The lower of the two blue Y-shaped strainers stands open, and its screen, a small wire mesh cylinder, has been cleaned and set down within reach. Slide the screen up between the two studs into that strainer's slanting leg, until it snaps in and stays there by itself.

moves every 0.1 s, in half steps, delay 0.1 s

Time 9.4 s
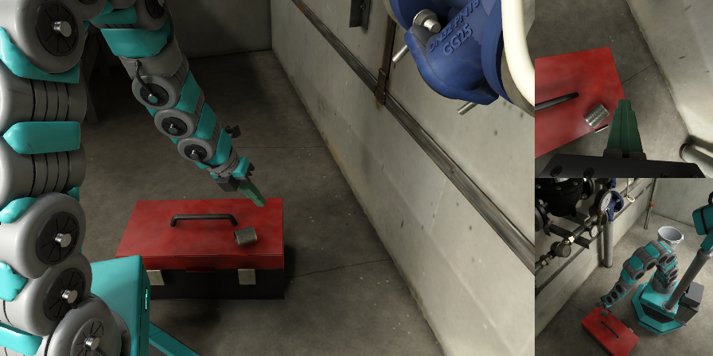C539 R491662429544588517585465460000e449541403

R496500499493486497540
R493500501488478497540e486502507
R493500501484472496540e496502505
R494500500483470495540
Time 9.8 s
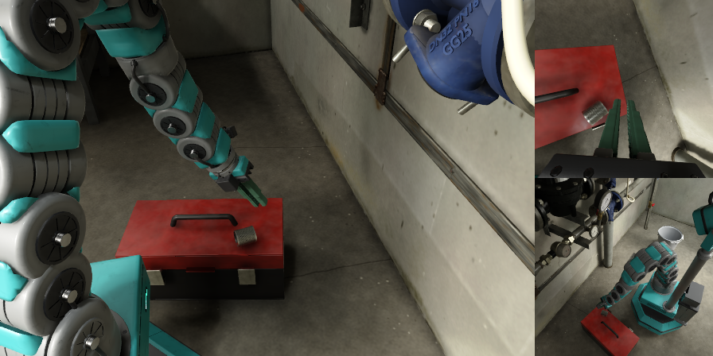C539 R490662429544589516588462471015e446542404

R492502499483470495534
R492502499484468496500
R492500499484468496500
R492500499483468495500
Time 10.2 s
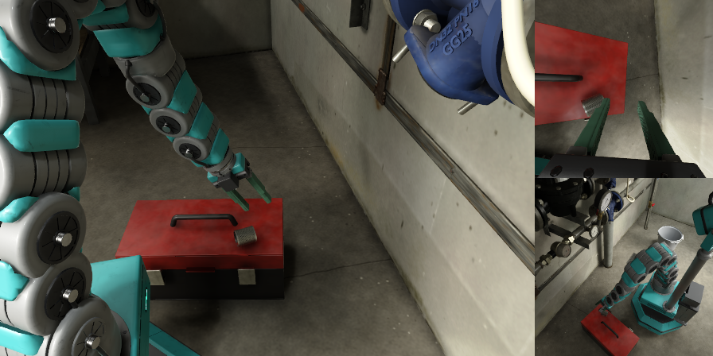C539 R488663429543589515590457498051e445542405

R492502499483468495500
R492502499484470496500
R490502498484470496500
R490500498484468496500
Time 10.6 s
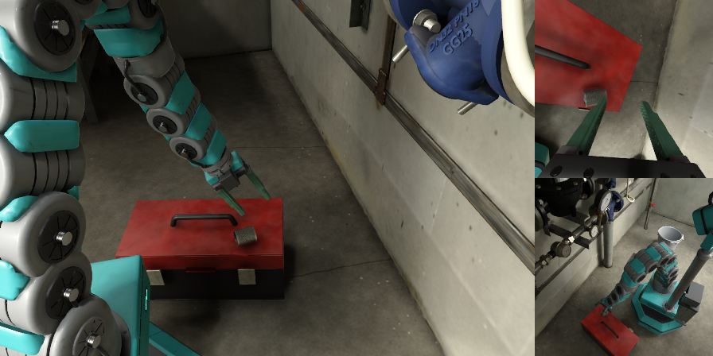C539 R487663429543589514585455526058e446542405

R490500498484468496500
R490502498484468496500
R490502498484468496500
R489502500484468496500
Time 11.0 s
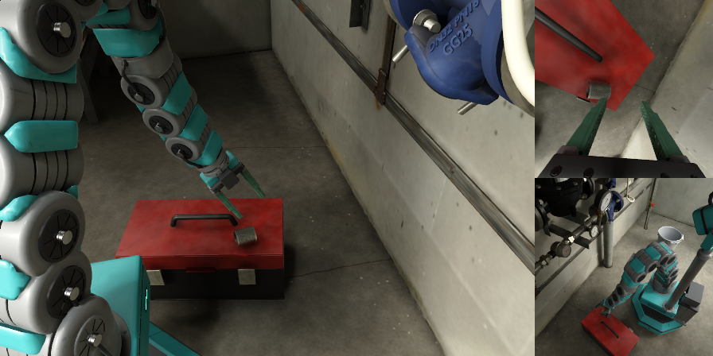C539 R484664429542590513574458552058e445542405

R487502499484470496500
R488502497486470497500
R488502497486468497500
R488504497484468496500
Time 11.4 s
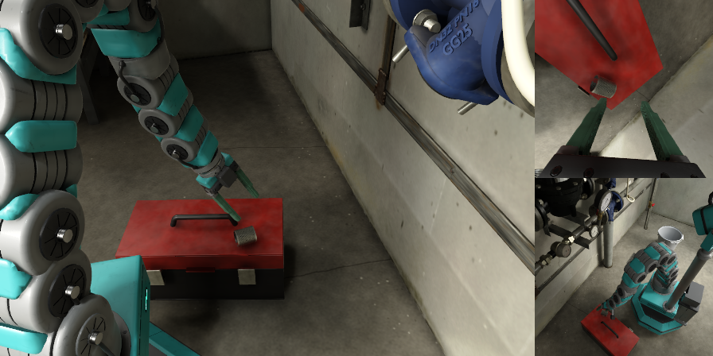C539 R482664428542590513558463573058e444542405

R488504497484468496500e486506507
R488504497486468497500
R489506496486468497500
R489506496484468496500
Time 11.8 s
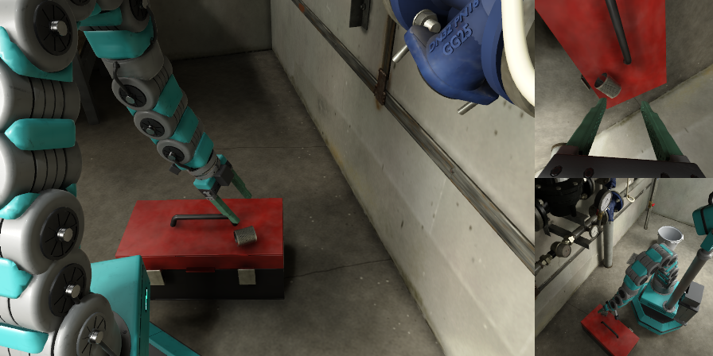C539 R479665428541590513536471589058e441543406

R489508496485466494500
R490510492487466495500
R489510489486468497500e483512506
R490510487486468497500
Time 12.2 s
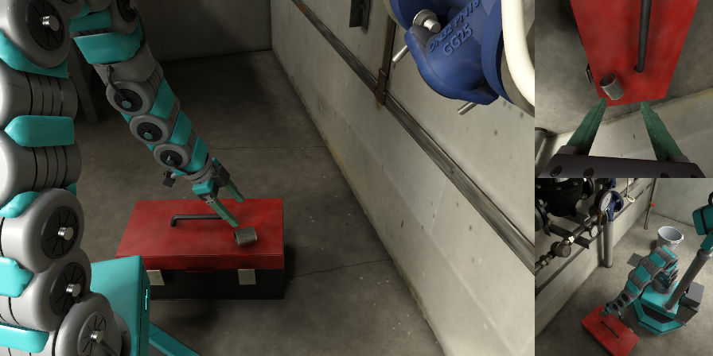C539 R477668427542590513510481598058e435545408

R492514488487468495500
R493516486487468495500
R493516486487468495500
R494514487489474496500
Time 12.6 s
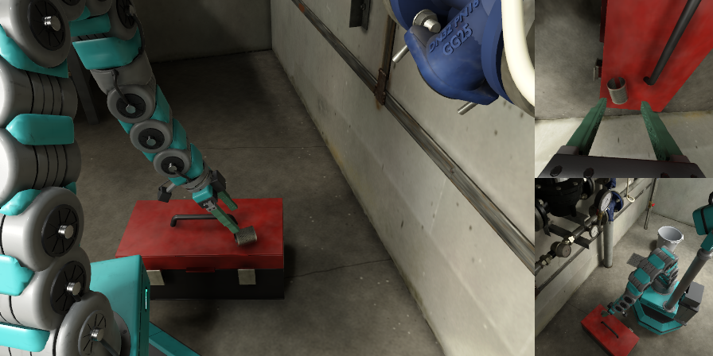C539 R475671424541590514485491598058e436548408

R496512488493480497500
R498510488494484498500
R499508491494488498500
R498504495
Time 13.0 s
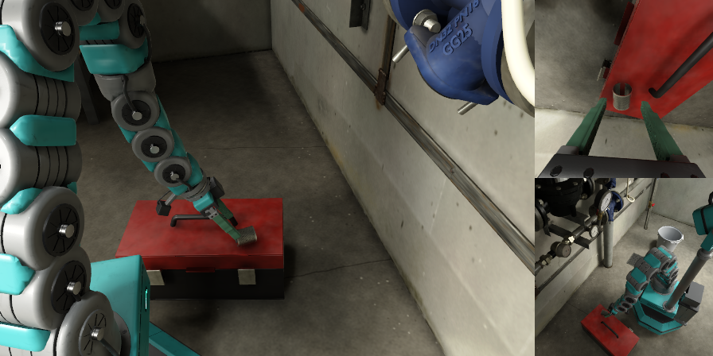C539 R474674422541590516468498595058e439550408

hold
R499498497500500500500
R501498498
R503502499
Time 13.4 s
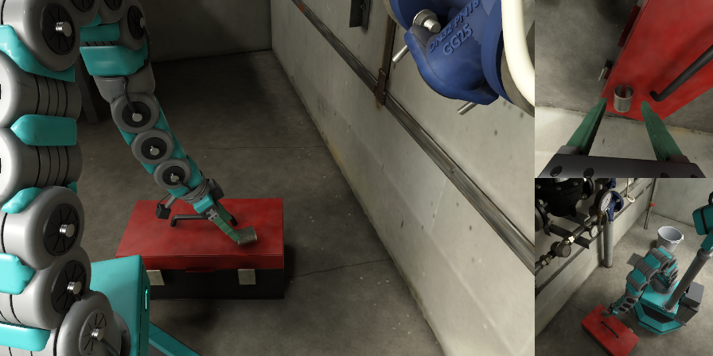C539 R474674421541590516465500594058e438550408

R508516501
R514532503
R517540505
R519538506500500500500
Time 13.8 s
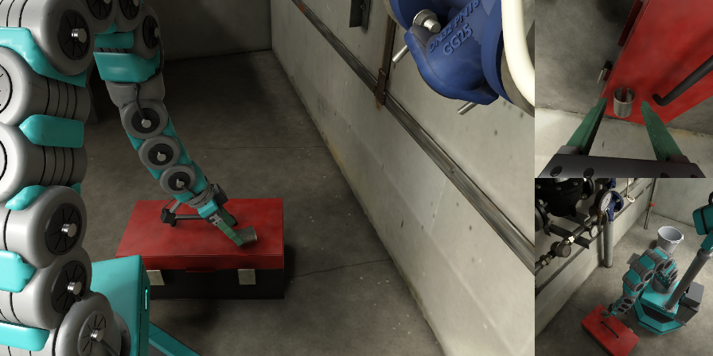C539 R476679422541590515465500594058e442554410

R515530506
R509520504
R506508502
hold
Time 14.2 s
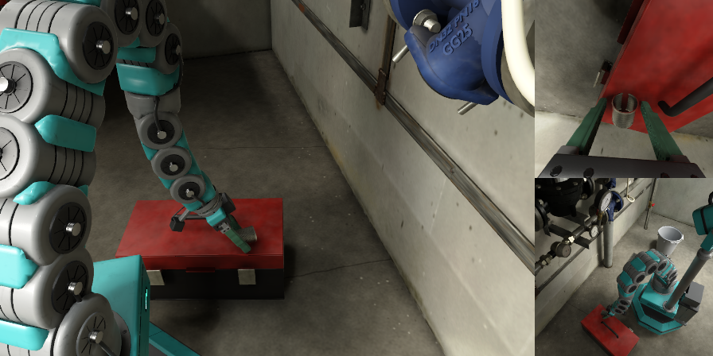C539 R479686423541590515466500594058e449561413

hold
R500498500500500500460
R500498500500500500460
R500498500500500500460
R500498500500500500460
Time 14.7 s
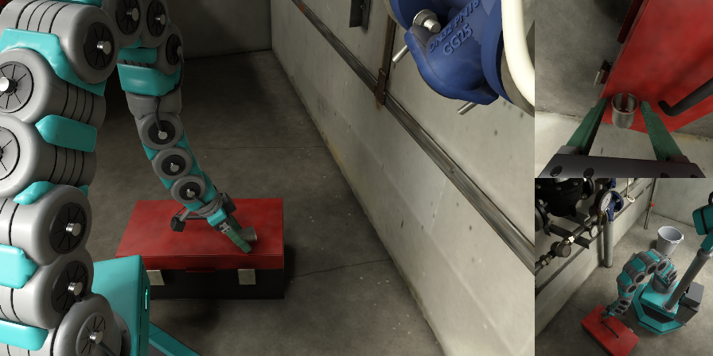C539 R479686423541590515465500594056e450561413

R500500500501500498460
R500500500503500499462
hold
hold
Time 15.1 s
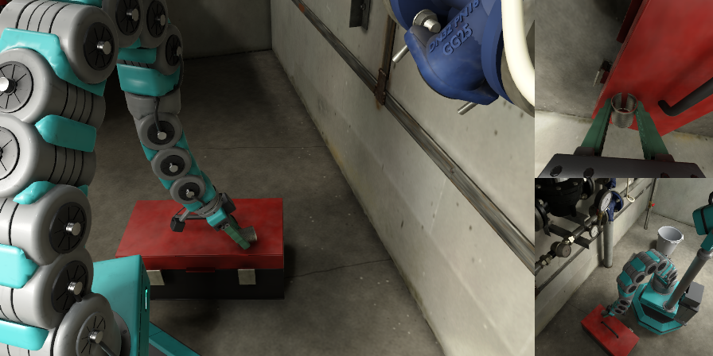C539 R479686423541590515465500594036e450562413

hold
hold
R501488498
R500476500499502502500
R500474500501506507500
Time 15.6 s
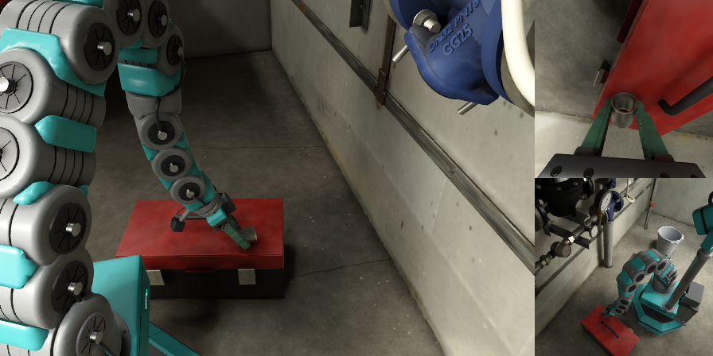C539 R479685423541590516465500594036e450561412

R500476500506510513500
R499474502507516520500
R501470507509518525500
R503472510511520526500
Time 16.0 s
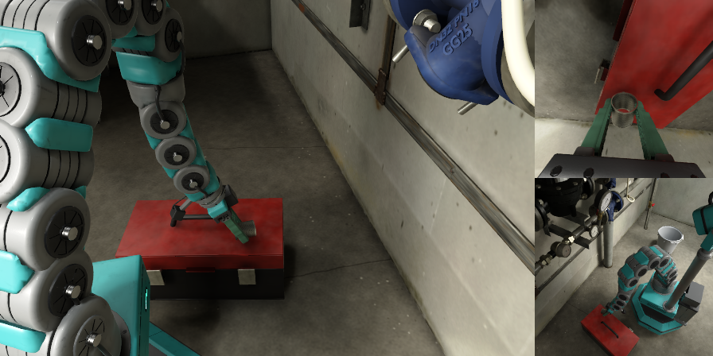C539 R479679423534593515474494596036e452553408

R506476511511522526500
R505480515510520528500
R504484517512520529500
R507486520513522527500
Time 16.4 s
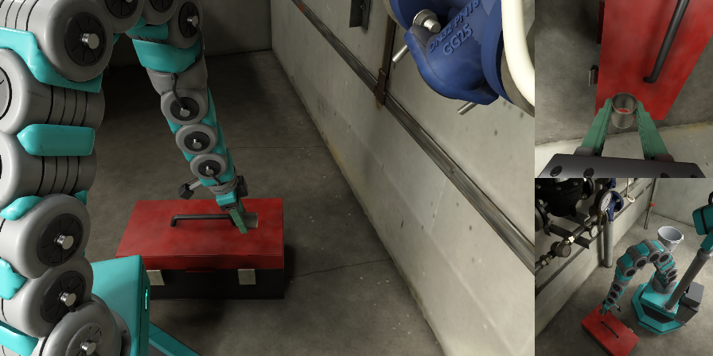C539 R480674426518597519491483598036e462546402

R508486523513522527500
R508490523513522527500
R508494523513522527500
R506496524513522527500
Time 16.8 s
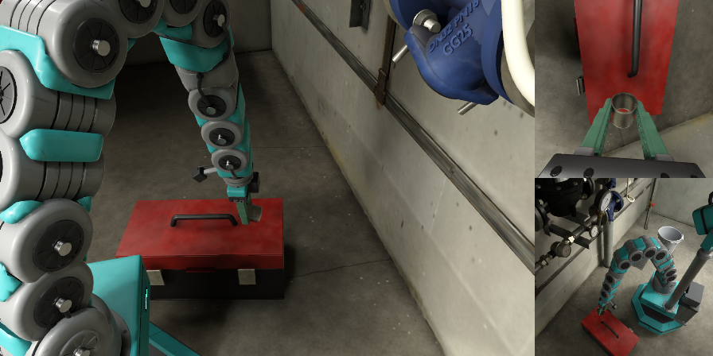C539 R482671431503597526513474596036e473545397

R507496525513520527500
R507498525516520526500
R507500525514522525500
R505500526513522527500
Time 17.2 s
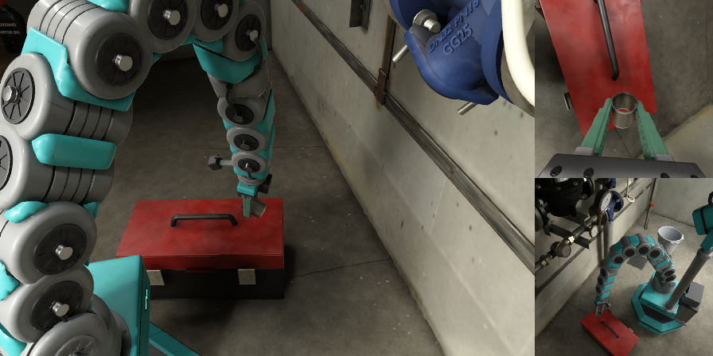C539 R484671437489593536533470589036e485548392

R506500524514522525500
R506502522514524525500
R506502524514524525500
R506502522516522526500
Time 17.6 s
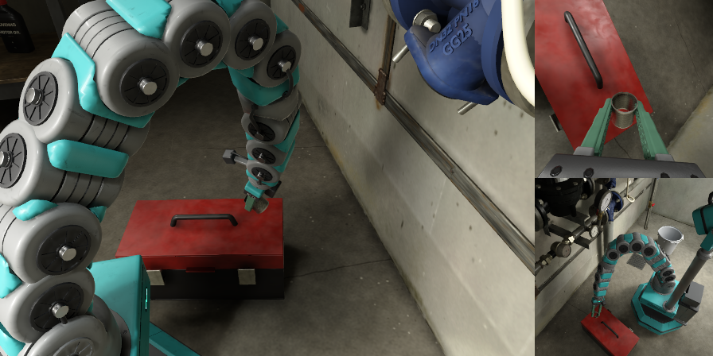C539 R485672442479586547554471579036e497555387

R504502521516522526500
R504502521515522523500
R504506517515522523500
R503508514514522525500
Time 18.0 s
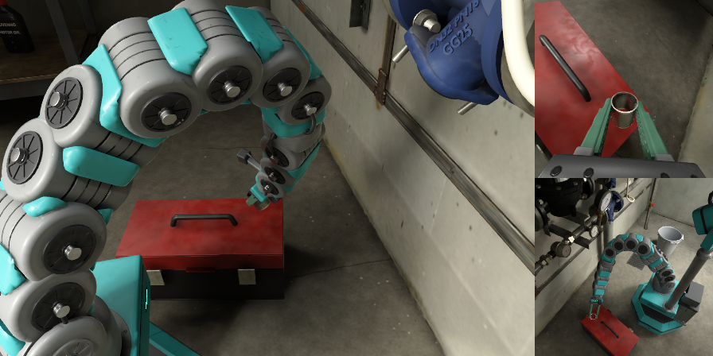C539 R486673448472575560572475565036e507564379

R503506514514522525500
R502506512515522523500
R503508510516522524500
R501510507516522524500
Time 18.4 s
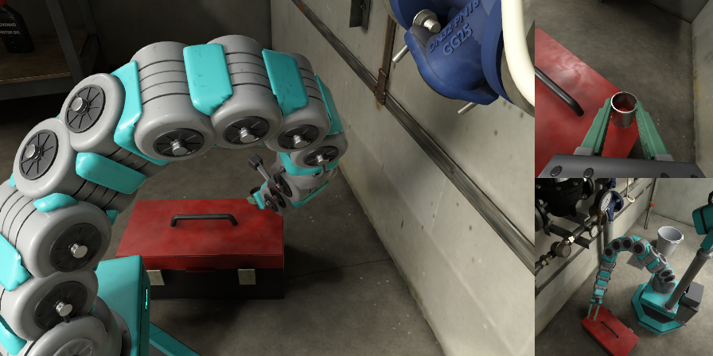C539 R487675451471563572586484549036e513577370

R502510505515520523500
R503510503512518520500e506550479
R502510501509514514500
R502506501508510512500
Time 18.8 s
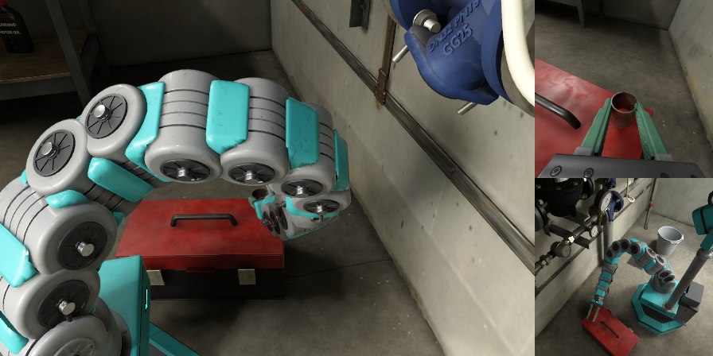C539 R488678452473550582594495534036e515591362

R502504501505506509500
R500502500503504503500e502512505
hold
hold
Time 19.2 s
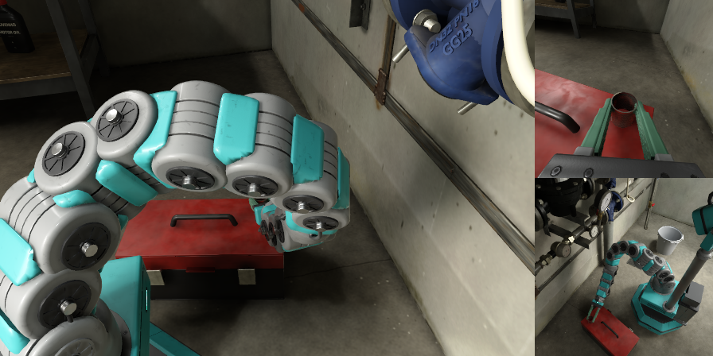C539 R488679452475545586596500528036e516596361

hold
R498502499502498501500
R498508499
R498508499
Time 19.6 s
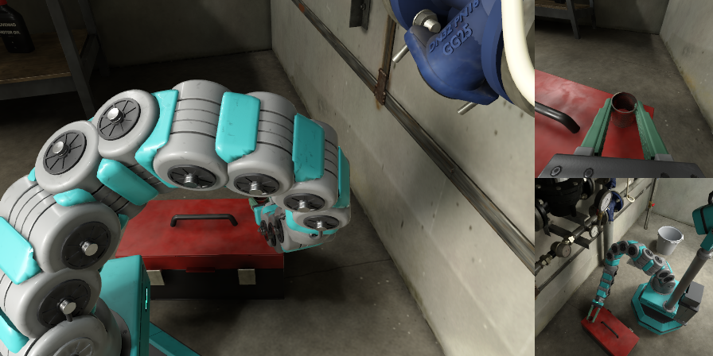C539 R488679453474544586596500529036e516596362

R499506497
R501502498
R500498500500500500524
hold
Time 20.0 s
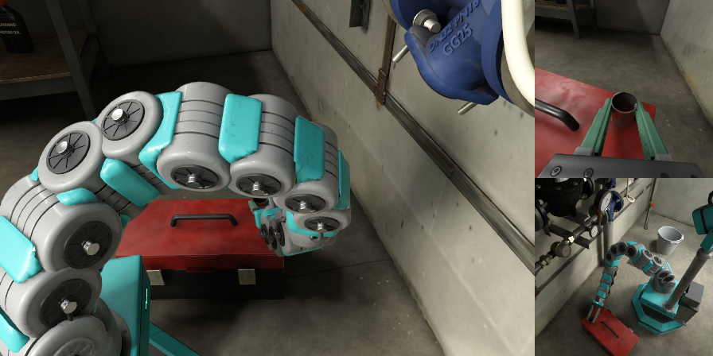C539 R488681452474544586596500529036e516598362

hold
hold
hold
hold
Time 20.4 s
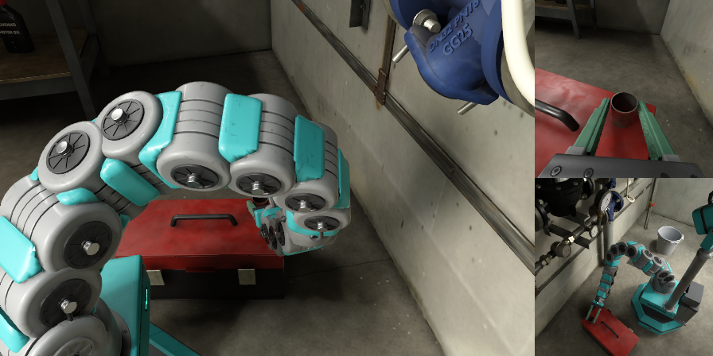C539 R488681452474544586596500529051e516598362

hold
R503494499494506500500e496488499
R504490500487512499500e488478491
R504486500482518502500e481472484
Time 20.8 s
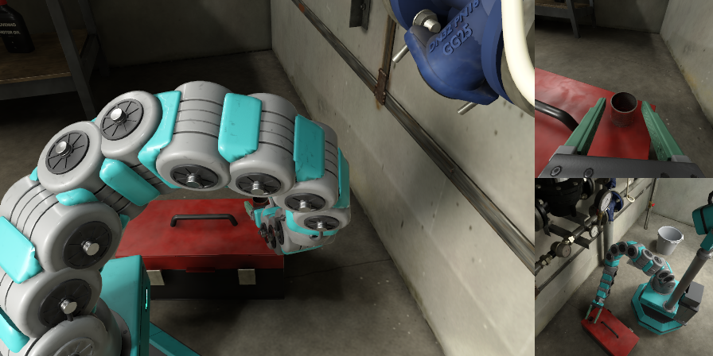C539 R488681452476546585596501527060e516597362

R507484499476522501500e471474476
R503484497478520502500e472478478
R494488498483514504500e484474502
R496490500486512503500
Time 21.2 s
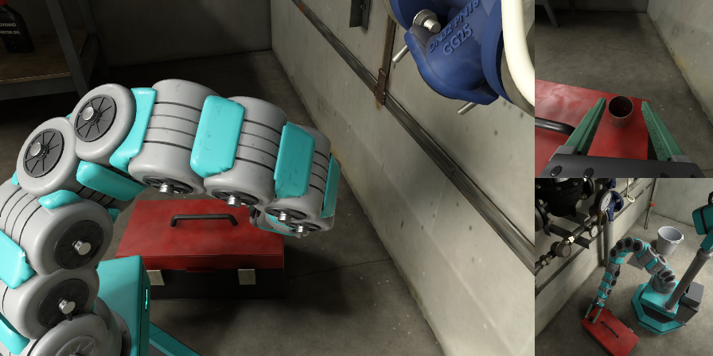C539 R489678452488558580599505512060e510592356

R501492498485514500500e494444552
R501490496480518501500
R502488494477522504500
R503488497475526503500
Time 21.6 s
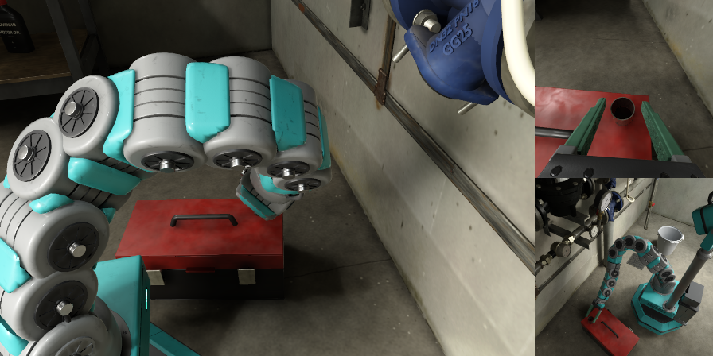C539 R489676452495568573600507500060e507579368

R501490496473526502500
R500490496473526502500e410420602
R500488496473526502500e394426604
R499490497471526502500e391442596
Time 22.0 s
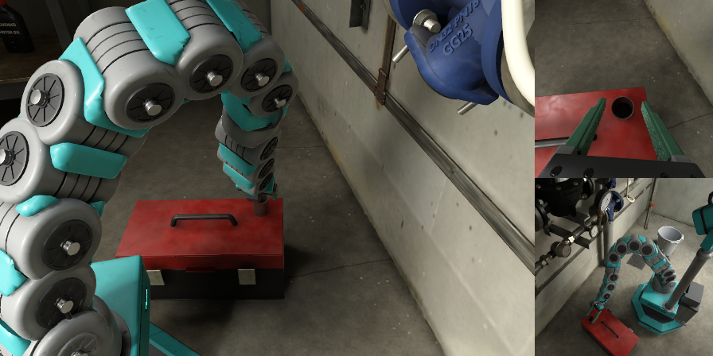C539 R489674451506581558598507479060e492560388

R496490499471528502500e399458580
R496492499476524501500
R496494499480518501500
R497496497485514500500
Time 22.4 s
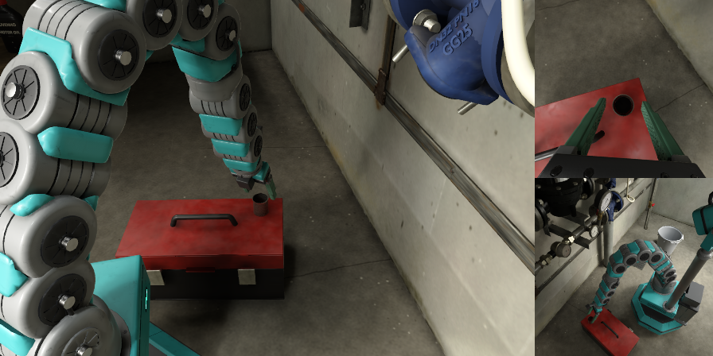C539 R489672450514591539592503460060e473551404

R498496499491510501500
R500498500496506500500
R502498501498502499500
hold
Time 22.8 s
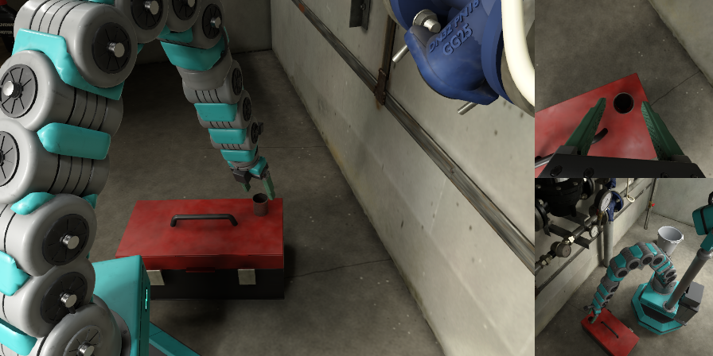C539 R489672450516594531588501453060e468549408

hold
R498512499
R498524499
R500520500
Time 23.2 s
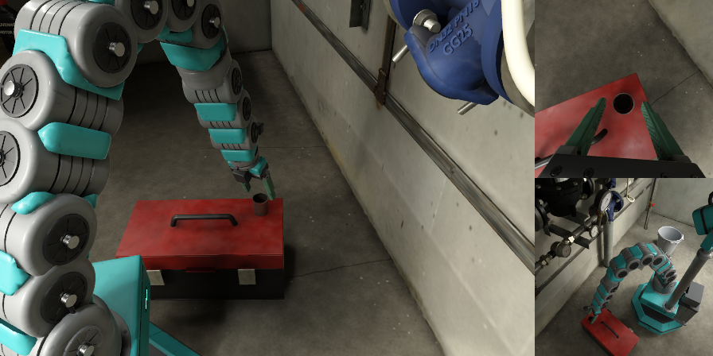C539 R489673450516594531588500453060e467550409

R501510498
hold
hold
R500498500500500500460
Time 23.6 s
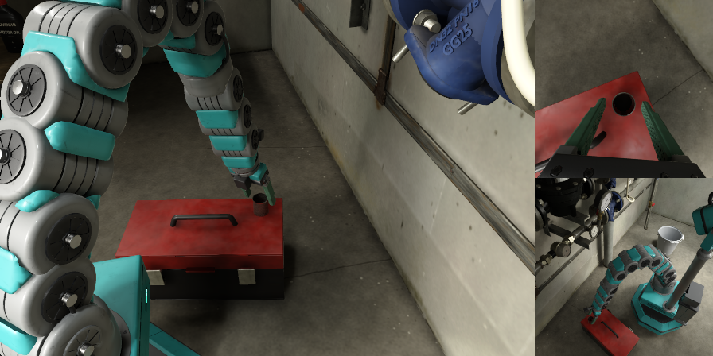C539 R489677450516594531588500453060e468553410

R500498500500500500460
R500498500501500498460
hold
R498498499500500500460
R498498499500500500460
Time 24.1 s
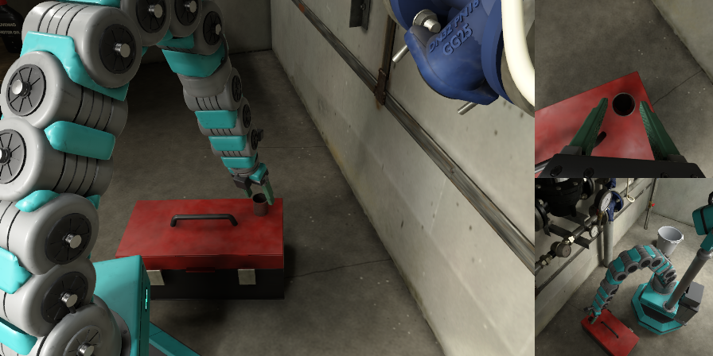C539 R489677450517594531588500453049e467553411

R500498500500500500460
hold
hold
hold
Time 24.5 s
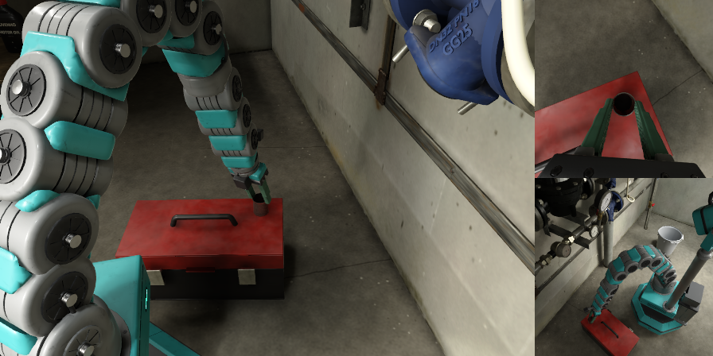C539 R489677450516594530588500453036e467553411

R500476500
R500458500
R498470499
R500490500
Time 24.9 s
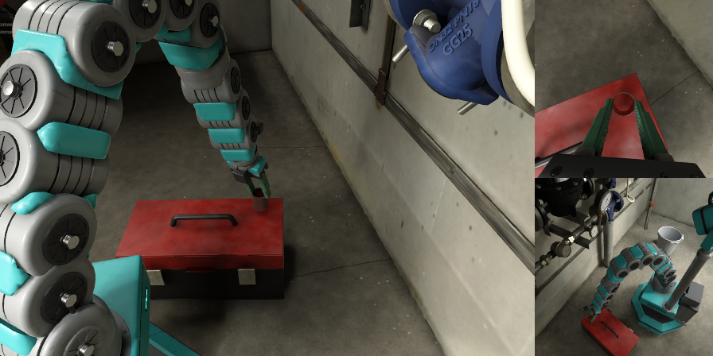C539 R489671450516594531588500453036e467549408

hold
hold
R501490496492496499500
R504482491483492500500e516486498
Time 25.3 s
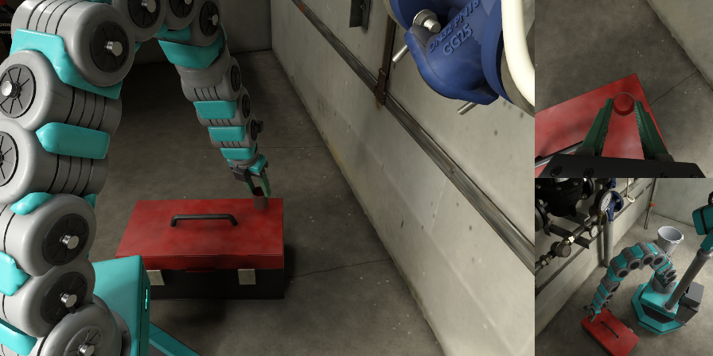C539 R489671450516594530588499453036e467548408

R507472481474488500500
R514464475468486498500e529482492
R515460474467486496500e519486497
R518460466465486495500e513492501
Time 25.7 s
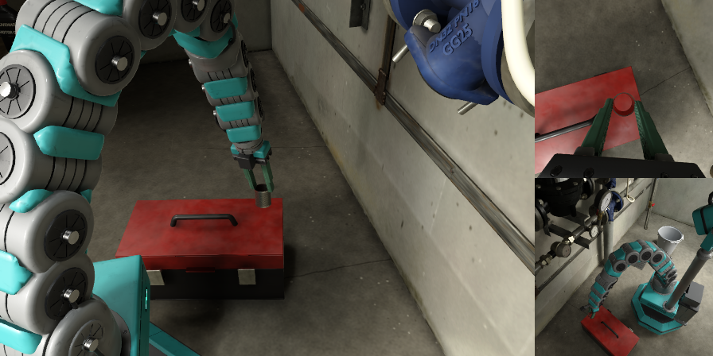C539 R491665446514598512593491463036e472544406

R519456462464486494500
R516456459462486493500
R518452460462486493500
R518452455462486491500
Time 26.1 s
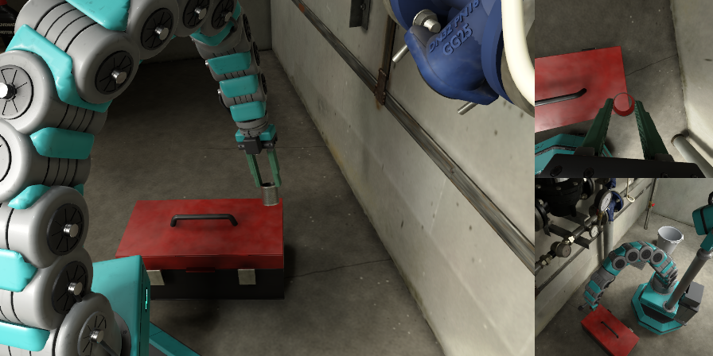C539 R495655437518598488595480477036e473541406

R519450454464488492500
R517450451462488491500
R516448448462488491500
R518448449462488491500
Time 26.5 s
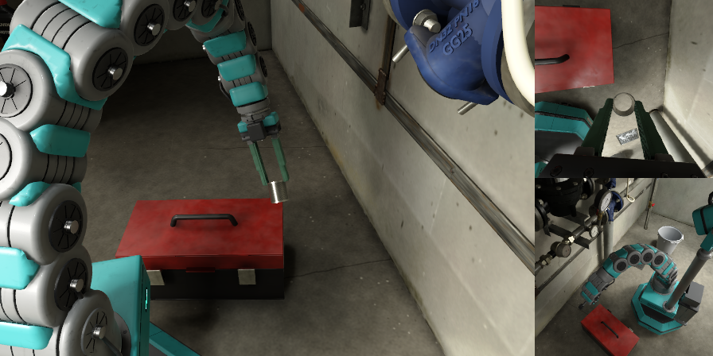C539 R500645427526590465595470493036e469539410

R519448447462490491500
R517446447463490490500
R518446445463490490500
R518446445462490491500
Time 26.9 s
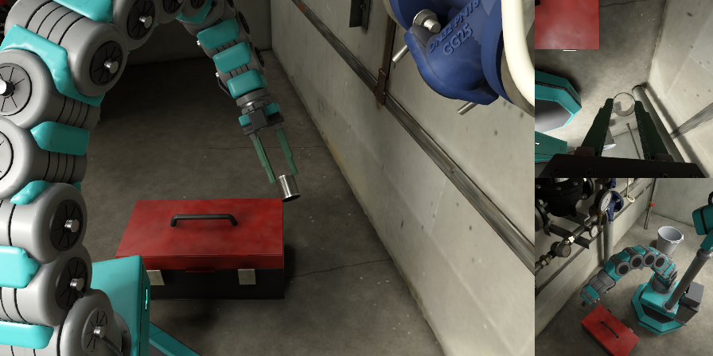C539 R505633416535576445593464510036e464537413

R516444444461492491500
R517444447461492489500e468512526
R516444444461494489500e470512522
R517442447463494490500e476512518
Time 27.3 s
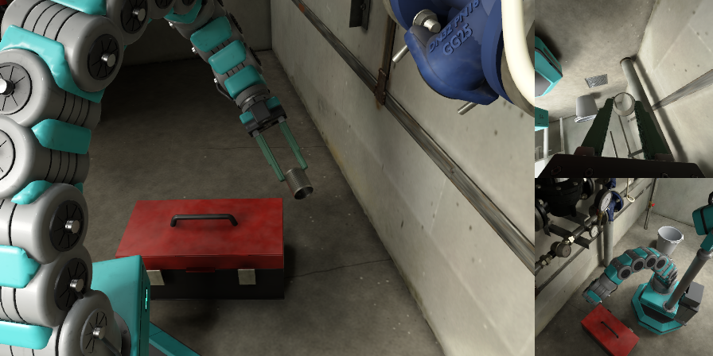C539 R509621403544555429589462526036e460537416

R516440448463494490500e479514515
R516442448463494490500e483518515
R516444448461496489500
R516442450461498489500e484524513
